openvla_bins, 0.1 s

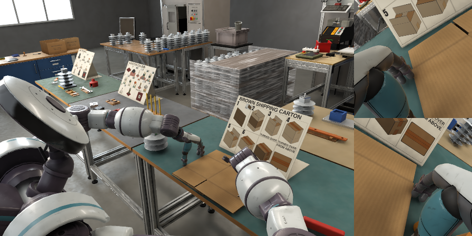R 338 317 1155, 7 91 41, 84 -28 48, 89, tips 18 5 153, 32 114 155, 9 114 154. L 80 202 1440, 7 90 42, -72 34 -61, 96, tips 22 0 153, 30 -117 154, 6 -116 154. Base. Camera 796, -5 -91 -41

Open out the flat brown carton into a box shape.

128 128 128 129 128 130 201 128 127 128 128 128 128 128 128 128 128 128 127 123 130 125 206 128 128 128 128 128 128 128 128 128 128 128 128
